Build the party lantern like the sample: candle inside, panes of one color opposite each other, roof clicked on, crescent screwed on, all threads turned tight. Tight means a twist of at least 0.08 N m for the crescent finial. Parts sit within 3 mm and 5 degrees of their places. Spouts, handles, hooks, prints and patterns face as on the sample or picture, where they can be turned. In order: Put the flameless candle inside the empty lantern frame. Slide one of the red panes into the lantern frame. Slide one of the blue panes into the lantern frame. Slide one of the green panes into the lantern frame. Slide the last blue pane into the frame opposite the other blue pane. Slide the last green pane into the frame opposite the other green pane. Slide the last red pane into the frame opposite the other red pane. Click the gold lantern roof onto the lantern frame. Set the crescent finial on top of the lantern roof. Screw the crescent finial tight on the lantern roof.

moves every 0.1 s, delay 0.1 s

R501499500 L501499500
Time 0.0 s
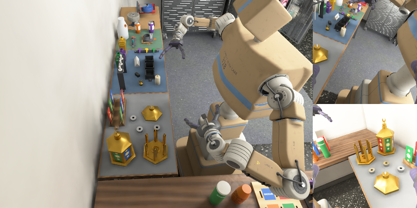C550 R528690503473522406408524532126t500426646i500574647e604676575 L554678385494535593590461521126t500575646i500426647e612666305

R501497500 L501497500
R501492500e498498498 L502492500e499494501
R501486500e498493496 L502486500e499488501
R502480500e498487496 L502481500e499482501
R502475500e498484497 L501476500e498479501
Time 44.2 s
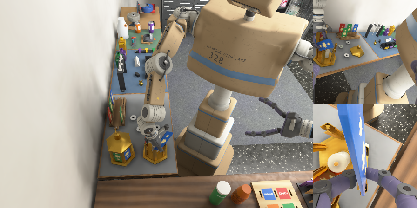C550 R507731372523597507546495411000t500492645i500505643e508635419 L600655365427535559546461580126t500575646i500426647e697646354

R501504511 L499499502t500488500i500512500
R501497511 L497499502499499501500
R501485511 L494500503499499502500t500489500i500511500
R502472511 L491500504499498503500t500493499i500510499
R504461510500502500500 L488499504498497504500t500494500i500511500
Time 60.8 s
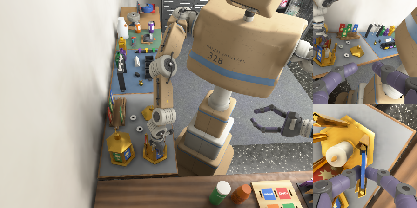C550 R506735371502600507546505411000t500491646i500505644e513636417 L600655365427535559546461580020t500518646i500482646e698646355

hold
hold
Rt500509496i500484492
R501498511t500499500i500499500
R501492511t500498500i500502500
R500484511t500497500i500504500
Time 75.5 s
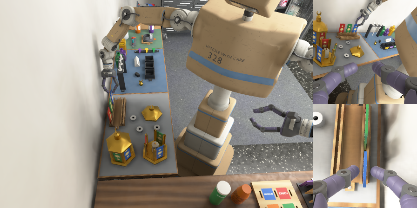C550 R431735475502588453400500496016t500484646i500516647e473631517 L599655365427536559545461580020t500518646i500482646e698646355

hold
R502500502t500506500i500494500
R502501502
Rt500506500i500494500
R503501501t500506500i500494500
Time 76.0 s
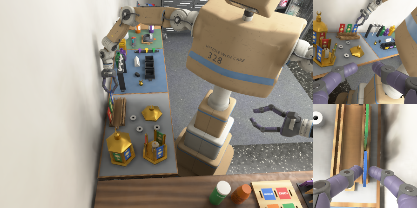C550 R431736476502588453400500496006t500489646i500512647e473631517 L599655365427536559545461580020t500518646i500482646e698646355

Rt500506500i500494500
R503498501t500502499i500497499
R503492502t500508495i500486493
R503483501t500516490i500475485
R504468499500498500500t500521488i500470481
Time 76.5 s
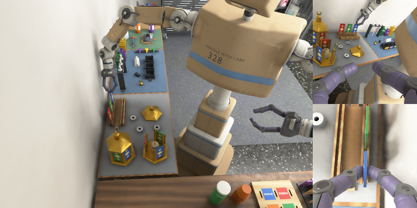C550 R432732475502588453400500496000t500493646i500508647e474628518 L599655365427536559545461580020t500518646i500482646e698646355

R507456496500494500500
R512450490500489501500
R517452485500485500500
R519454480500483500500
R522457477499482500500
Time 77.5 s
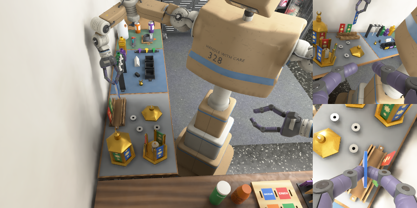C550 R449697454526588460417499444000t500493645i500507646e473619518 L600655365427536559545461580020t500518646i500482646e698646355

R525500473499481500500e484526462
R524499472499481501500e484519459
R525500472500481500500e487515455
R524499472500481500500e487507452
R525500472499481500500e488502452
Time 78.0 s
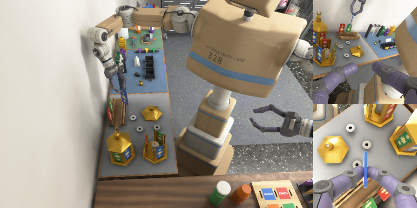C550 R461697438538588471442499419000t500493645i500507646e467626503 L600655365427536558545461580020t500518646i500482646e698646355

R524499472499481500500e492500450
R524499473500481500500e493496446
R525500473500482500500e495495445
R525499473499482500500e499493445
R525499473499481499500e503490441
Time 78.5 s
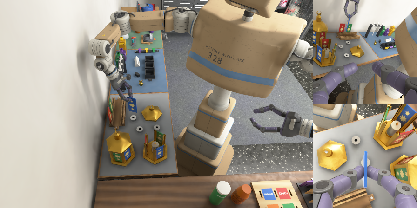C550 R473697423546588486474498404000t500493645i500507646e465623483 L600655365427536559546461580020t500518646i500482646e698645356

R525500474499481499500e507489440
R525500474500482500500e513489439
R527499473500482500500e516488436
R527500474500481500500e522488434
R526500475499481499500e529487436
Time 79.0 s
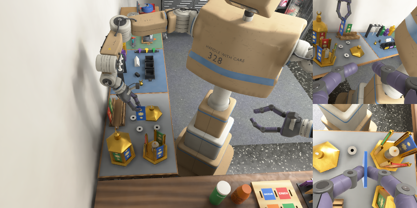C550 R484697409549587501505498400000t500493645i500507646e468618463 L600655365427536559546461580020t500518646i500482646e698646355

R525500476499481499500e536490436
R524500479500482500500e542498438
R521503484500483500500e544504444
R518506490500485499500e542509452
R512506497500491499500e533511467
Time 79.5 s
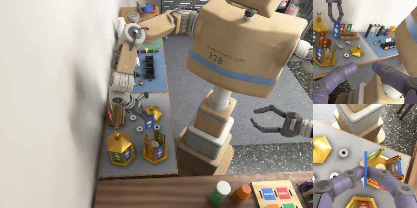C550 R494698396547587517538497408000t500493645i500507646e482613437 L600655365427535559546461580020t500518646i500482646e699646356

R508507503500495500500e523512478
R504506507e515510486
Re512509489
R504501508
hold
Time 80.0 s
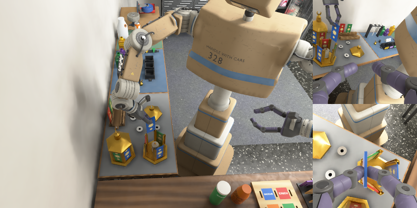C550 R495700394545587520545497411000t500493645i500507646e488614430 L600655365427535559546461580020t500518646i500482646e699646356

hold
R504500508 L501502503
Re511508491 L501507503e489509492
Re510510491 L501512504e489515492
Re511511491 L501515504e489519492
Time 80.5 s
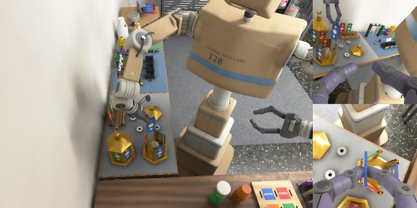C550 R495700394545587520545497411000t500493645i500507646e488615430 L600658365427535559546461580020t500518646i500482646e699647356

Re511511491 L501515503e489519492
R504501507e511512491 L501515503e489519492
Re512511490 L501513503e489517492
Re512510490 L501509503e490512492
R504502508 L501505503
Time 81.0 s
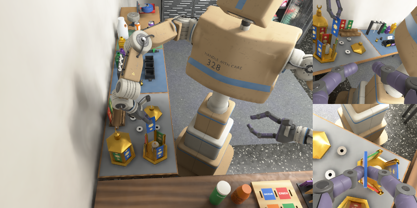C550 R495700394545587520545497411000t500493645i500507646e488617431 L600666365427535559546461580020t500518646i500482646e698656355

R504502508
hold
hold
hold
R504502507
R503505508
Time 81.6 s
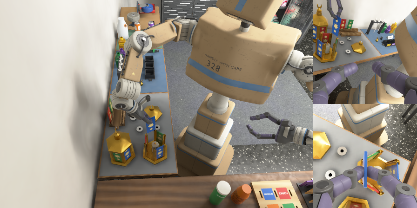C550 R495700394545587520545497411000t500493645i500507646e488618432 L600667365427535559546461580020t500518646i500482646e699657355

R502508508
R502510508500501500500
R503512507
R504521507
R504530507
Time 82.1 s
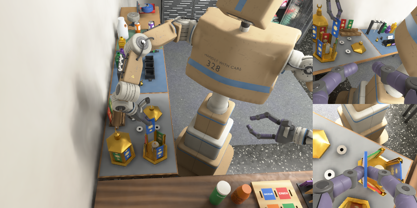C550 R495707394545587520545497411000t500493645i500507646e488622431 L600667365427535559546461580020t500518646i500482646e699657355

R503540507
R503546507
R504543507
R504537507
R503525506
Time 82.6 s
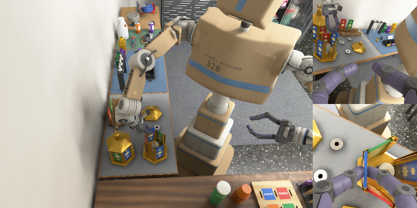C550 R495729394546586521545498411000t500493645i500508646e493639427 L600667365427535559546461580020t500518646i500482646e699657355

R503515507
R503508507
R503504507
hold
R503501507
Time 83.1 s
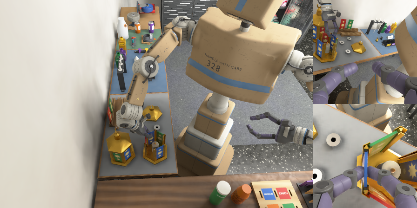C550 R495733394546587520545497411000t500493645i500507646e495643426 L600667365427535559546461580020t500518646i500482646e699657355

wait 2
R503500507t500514493i500477487
R503499507t500505498i500491497
R503495508t500499500i500501500
R503490508t500497500i500503500
R504481508t500496499i500505499
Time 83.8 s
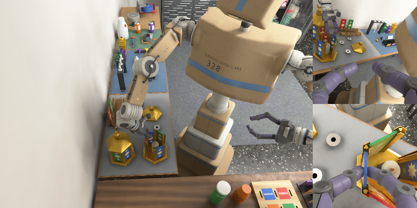C550 R495733394545587520545497411000t500492646i500508647e494642426 L600667365427535559546461580020t500518646i500482646e698657355

R504475508t500492500i500507500
R504478508t500494500i500506500
R504486508t500496501
R504493508i500501500
hold
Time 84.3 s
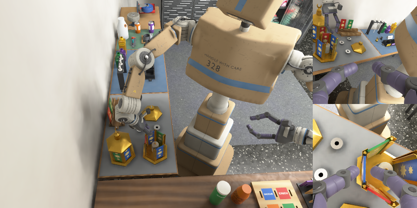C550 R495723394545587520545497411015t500484646i500516646e490634428 L600667365427535559546461580020t500518646i500482646e699657355

hold
hold
hold
hold
R503501508
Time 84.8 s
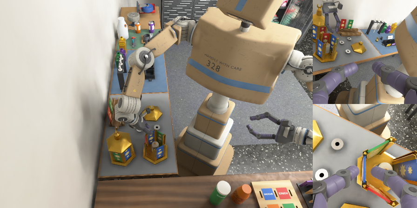C550 R495722394545587520545497411016t500484646i500516646e490634428 L600667365427535559546461580020t500518646i500482646e699657355

hold
R503500508
hold
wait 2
R504495508e509502493 L501495503e489498493
R504487508e509494493 L501487504e489490493
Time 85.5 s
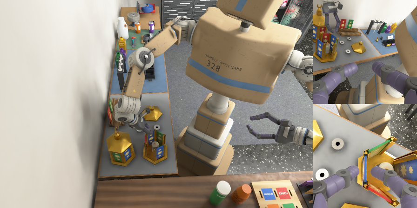C550 R494722395545587520545497411016t500484646i500516646e490633429 L600667365427535559546461580020t500518646i500482646e699656355

R504480508e510488493 L500479504e489483493
R504478508e510486492 L501477503e489480492
R504480508e511487492 L501479503e489481493
R504486508e511493492 L501485503e489486493
Re511502491
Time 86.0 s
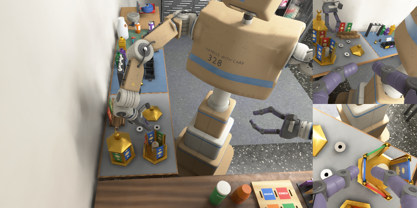C550 R494713395545587520545497411016t500484646i500516646e490624429 L600657365427535559546461580020t500518646i500482646e698648355

hold
hold
hold
hold
R504499508500504499500
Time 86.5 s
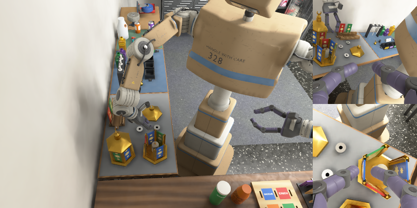C550 R494711395545587520545497411016t500484646i500516646e490623429 L600656365427535559546461580020t500518646i500482646e698646356

R504499508501509499500
R504501509501514498500
R504501509501517498500
R504500509501519497500
R504500509501519497500
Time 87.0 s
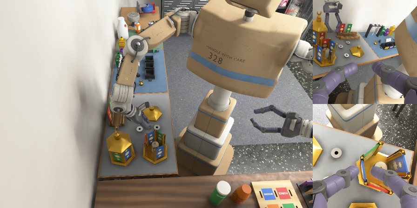C550 R494711394551585509522497402016t500484646i500516646e483625436 L600656365427535559546461580020t500518646i500482646e698646356

R504500509501519497500
R504500507500519497500
R504500506500518497500
R503500506500519497500 L501499503
R503500505500519497500
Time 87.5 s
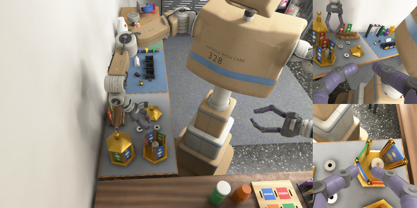C550 R494712395555583490487497401016t500484646i500516646e472630453 L600655365427535559546461580020t500518646i500482646e698646356

R502499506500519497500
R497499509499518497500
R490500514498518497500
R480500524498519497500
R471500533499519497500
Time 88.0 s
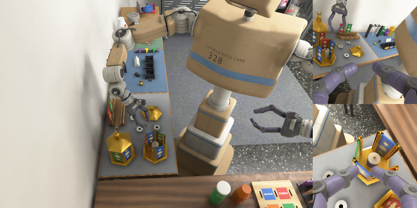C550 R489711400552580470453498412016t500484646i500516646e467635474 L600655365427535559546461580020t500518646i500482646e698646355

R466500539499519497500
R465500541498519498500
R464500541498518498500
R464500540498518498500
R464500539498519498500
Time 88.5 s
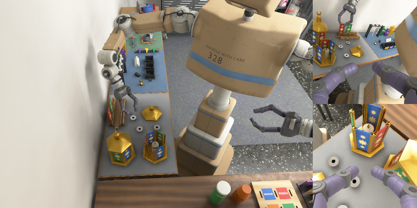C550 R471711418543577453428498430016t500484646i500516646e467633496 L600655365427535559546461580020t500518646i500482646e698646355

R464501540498519498500
R466500540498518498500
R465501540498519499500
R465503540497519499500
R467507538497518499500
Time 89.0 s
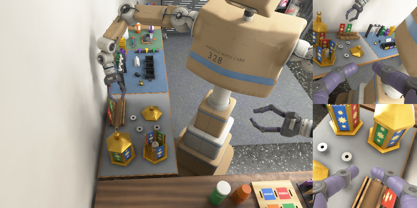C550 R449712441525573437407499463016t500484646i500516646e472626516 L600655365427535559546461580020t500518646i500482646e698646355

R469517535497518499500
R471527532498517500500
R477535526498516500500
R483538520497515500500
R491534512498510500500
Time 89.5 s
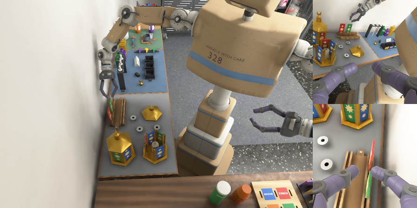C550 R433726456506570429400500491016t500484646i500516646e473634516 L599655365427536558545461580020t500518646i500482646e698646355

R498528506499505501500
R502519501
R503511500500502501500
hold
R503501501
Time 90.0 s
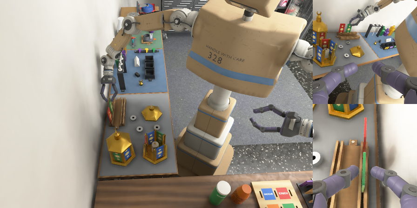C550 R432736457502570429400500496016t500484646i500516646e475643513 L599655365427536559546461580020t500518646i500482646e698646355

hold
R502500501
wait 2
R503492501503500500500
R503486500506500500500
R502485500508500500500
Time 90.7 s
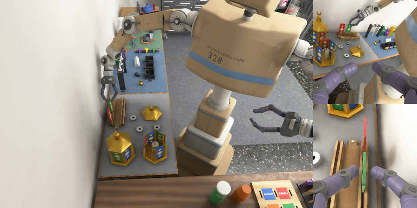C550 R432734457502572431400500497016t500484646i500516646e474638514 L599655365427536559545461580020t500518646i500482646e698646355

R503490501509499500500
R503500502506499501500
R503510502
R503513502
R502509501
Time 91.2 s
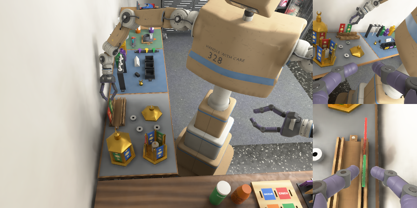C550 R432734457502578438400499496016t500484646i500516646e473636513 L600655365427535559546461580020t500518646i500482646e698646355

hold
hold
R503500501
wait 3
R503499501
R504499500
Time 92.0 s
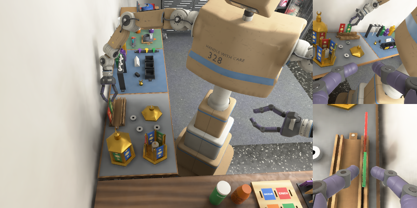C550 R432735457502578438400499496016t500484646i500516646e473637513 L599655365427536559545461580020t500518646i500482646e698646355

hold
hold
hold
R502500502t500505500i500495500
R502501502
Rt500505500
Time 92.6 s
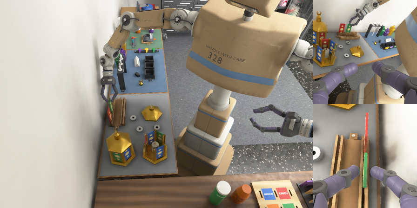C550 R432736457502578438400499496009t500487646i500513647e473637513 L599655365427536559546461580020t500518646i500482646e698646355

R502501501501500500500t500505500i500495500
Rt500505500i500495500
R503498501500500500500t500505500i500495500
R503491501t500504498i500495498
R503483501t500511494i500483491
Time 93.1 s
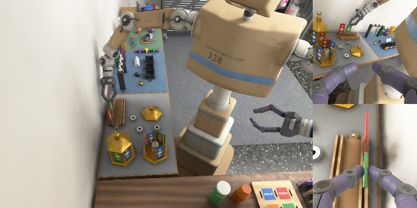C550 R432734457502579438400500496001t500492647i500510647e473636513 L599655365427536559546461580020t500518646i500482646e698646355

R505470498500498500500t500518490i500473484
R508457494500496500500t500520488i500471481
R514453487500494500500i500471482
R519456479499491500500
R522459474499490500500
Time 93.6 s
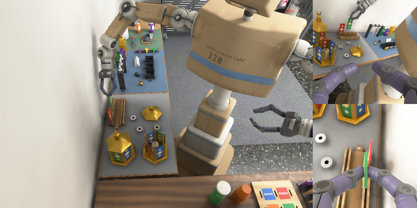C550 R437714450507578438401499487000t500494645i500508646e474622519 L600655365427535559546461580020t500518646i500482646e698646355

R524462471500490500500
R527466468500489500500
R529472466499488500500
R531481462499487500500
R533490459499487500500
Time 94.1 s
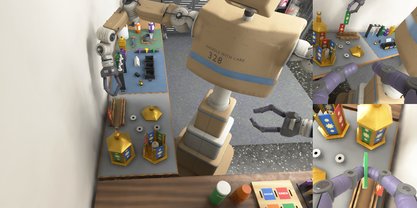C550 R451698432519578441405499467000t500494645i500508646e473622517 L600655365427536559546461580020t500518646i500482646e698646355

R533497459499487500500
R533499459499487500500e486523455
R534500459500487500500e488521450
R534499457500487501500e491519447
R533499459499487500500e493516444
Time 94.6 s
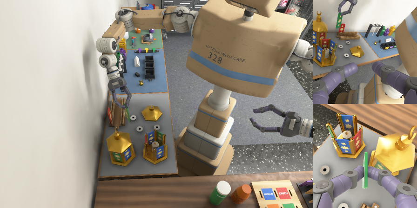C550 R467697411532578446415499447000t500494645i500508646e468629503 L599655365427536559545461580020t500518646i500482646e698646355

R534499459499487500500
R534500459499487500500
R534500459499488500500
R534499459499487500500
R532499462500487500500
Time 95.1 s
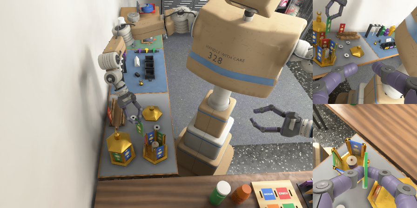C550 R486697386545577455432498427000t500494645i500508646e467636473 L600655365427536559545461580020t500518646i500482646e698646355

R527501470500488500500
R521504479499490500500
R513506489499493500500
R507507497
R504504502500499500500
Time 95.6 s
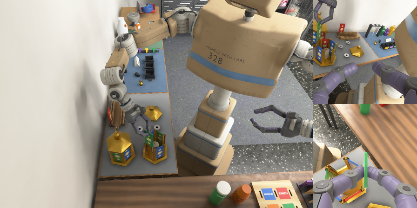C550 R494700374552577463445497417000t500494645i500508646e472635455 L600655365427535559546461580020t500518646i500482646e698646356

hold
hold
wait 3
R502500504
R501500505
hold
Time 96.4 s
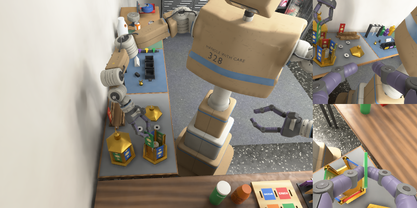C550 R494700374552577463445498417000t500494645i500508646e472635455 L600655365427535559546461580020t500518646i500482646e698646355

R503499504
hold
R503500503
R504504504
R505508504
R505510504
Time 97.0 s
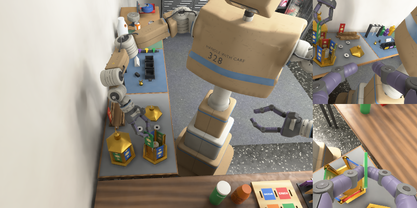C550 R494701375552577463445498417000t500494645i500508646e473636455 L600655365427535559546461580020t500518646i500482646e698646355

R504511504
R503519504
R503528504
R503539504
R504545504
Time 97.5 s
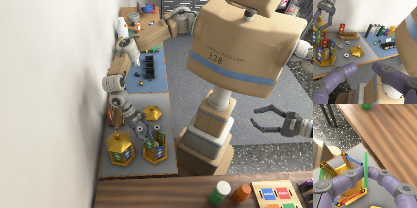C550 R495712375552577463445498416000t500494645i500508646e476642452 L600655365427535559546461580020t500518646i500482646e698646355

R505544505
R505535506500501500500e523512471
R505524506e522508474
R505514506e519505477
R506507506500500500500e516502481
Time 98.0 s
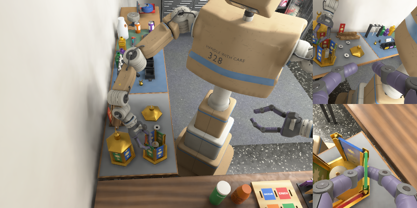C550 R495731374553577463445498417000t500494645i500508646e482648446 L600655365427535559546461580020t500518646i500482646e698646356

R505503507e513501483
Re511501486
hold
hold
R506499507t500510496i500484493
R506498507t500500501i500499500
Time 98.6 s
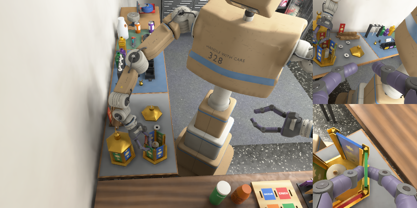C550 R494733374553577463445498416000t500494645i500508646e484649444 L600655365427535559546461580020t500518646i500482646e698646355

R506492507t500498500i500502500
R506484507t500496499i500504499
R505471507t500493499i500506499
R503464509500502500500t500492500i500507500
R496472515500505499500t500495501i500504501
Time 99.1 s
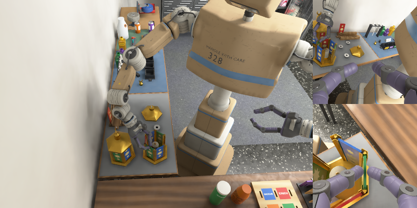C550 R494725374552577463444497417009t500487645i500513645e478645451 L600655365427535559546461580020t500518646i500482646e698646356

R487483523499509498500
R477492531499512497500
R469497538498514497500
R466499540498514497500
R465500541498515497500
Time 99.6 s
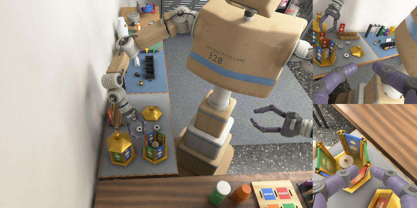C550 R482718388545575451428498430016t500484646i500516646e470646476 L600655365427535559546461580020t500518646i500482646e698646356

R465500540497515497500
R465501541497515498500
R466500540497515498500
R465500541497515498500
R465500542497515498500
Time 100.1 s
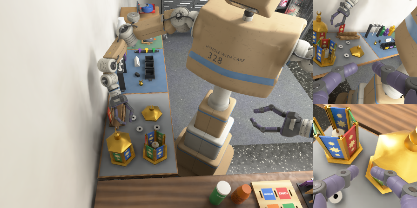C550 R462718408533571437412499452016t500484646i500516646e470643498 L600655365427535559546461580020t500518646i500482646e698646355

R465500541498515499500
R467500540498515499500
R467501541497515499500
R470504539497515499500
R473510534497515499500
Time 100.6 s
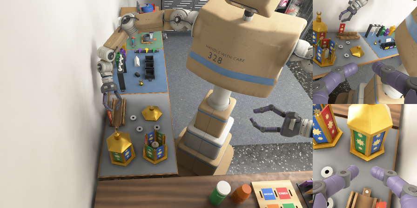C550 R442719429516567427402500478016t500484646i500516646e473638511 L600655365427535559546461580020t500518646i500482646e698646355

R481520526497513500500
R490529517498510500500
R497529508499506500500
R502525502
R504517500500501501500
